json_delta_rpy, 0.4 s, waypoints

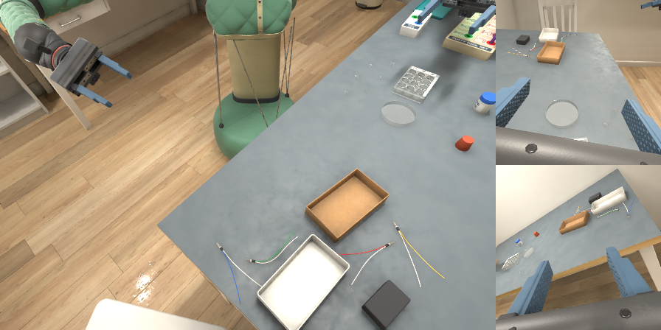R 762 -240 201, 41 88 -25, 80 -48 -35, 65. L 533 512 202, 66 -69 -30, -75 -65 -14, 110. Camera 1230 96 571, -58 -8 -81, -6 100 -6

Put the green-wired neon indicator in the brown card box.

{"right": {"position": {"x": 68.5, "y": 65.4, "z": -24.6}, "rotation": {"roll": -5.9, "pitch": -2.6, "yaw": 4.5}, "grip": 0.24}, "left": {"position": {"x": 0.4, "y": 0.1, "z": -1.3}, "rotation": {"roll": -0.1, "pitch": 0.0, "yaw": -0.1}}}
